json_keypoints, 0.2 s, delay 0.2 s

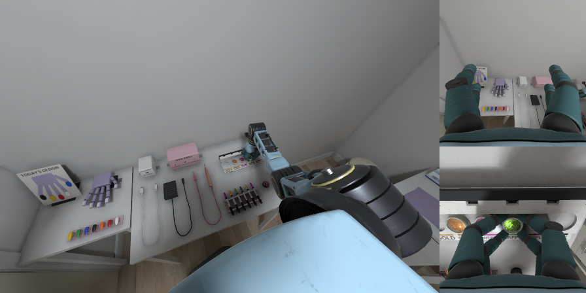R 455 -469 829, 0 0 -100, -23 -97 0, 14, tips 19 -15 131, 19 15 131, -19 15 131, -19 -15 131. L 436 317 1331, 88 -31 -37, -27 -95 14, 112, tips 19 66 131, 19 -66 131, -19 -66 131, -19 66 131. Base. Head -33 50. Camera 117 -41 1535, 54 -35 -76, -54 -84 0
{"right": {"points": [454.9, -468.7, 949.0, 459.2, -452.2, 828.9, 451.3, -485.4, 829.0], "thumb": [18.8, -15.2, 130.8], "index": [18.6, 15.2, 130.8], "middle": [-18.6, 15.1, 131.1], "ring": [-18.6, -15.1, 131.1]}, "left": {"points": [330.6, 354.4, 1374.9, 417.9, 254.7, 1340.4, 454.1, 380.0, 1321.6], "thumb": [18.6, 66.1, 131.0], "index": [18.6, -66.1, 131.0], "middle": [-18.6, -66.1, 131.0], "ring": [-18.6, 66.2, 131.0]}, "base": [0.0, 0.0, 0.000], "head": [-0.568, 0.870]}

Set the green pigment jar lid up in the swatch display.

{"right": {"points": [455.1, -468.7, 947.3, 459.8, -451.1, 827.3, 451.3, -486.5, 827.3], "thumb": [18.9, -17.3, 130.8], "index": [18.6, 17.3, 130.9], "middle": [-18.6, 17.1, 131.1], "ring": [-18.6, -17.1, 131.1]}, "left": {"points": [331.1, 354.1, 1374.9, 418.4, 254.4, 1340.3, 454.5, 379.6, 1321.5]}, "base": [0.0, 0.1, 0.000]}
